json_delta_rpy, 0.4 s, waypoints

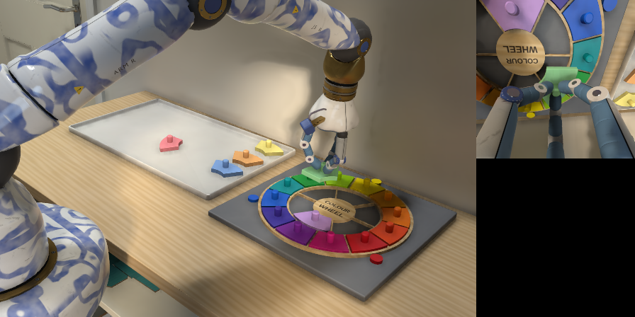R 651 -131 84, 4 11 -99, 48 87 12, 8, tips 0 -12 146, 11 6 146, -10 5 146. Base. Camera -146 -610 543, 67 59 -44, 67 -74 3

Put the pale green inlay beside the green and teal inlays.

{"arm": {"position": {"x": -0.9, "y": 1.2, "z": -8.5}, "grip": 0.00, "thumb": {"thumb_x": 0.0, "thumb_y": 9.3, "thumb_z": -4.5}, "index": {"index_x": -12.9, "index_y": -6.5, "index_z": -7.6}, "middle": {"middle_x": 12.4, "middle_y": -7.0, "middle_z": -7.4}}}
